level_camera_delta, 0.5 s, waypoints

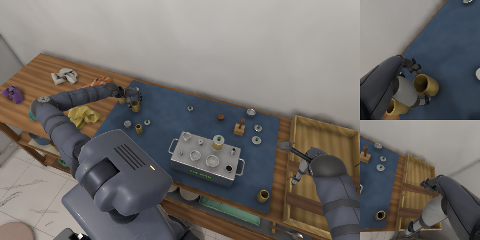R 392 670 290, 0 100 0, 65 0 76, 96, tips 15 -12 123, 21 106 124, 4 106 125, -13 107 122, -28 104 102. L -274 967 829, 0 100 0, -61 0 -79, 50, tips 15 -14 125, 24 -78 125, 6 -79 125, -10 -40 66, -22 -39 59. Base. Camera 1029, -1 81 59, 100 1 0

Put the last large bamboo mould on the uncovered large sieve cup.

R500500500 L500504500500500500479t499497500i500507500m500508500r500499499l500500500 B500500500
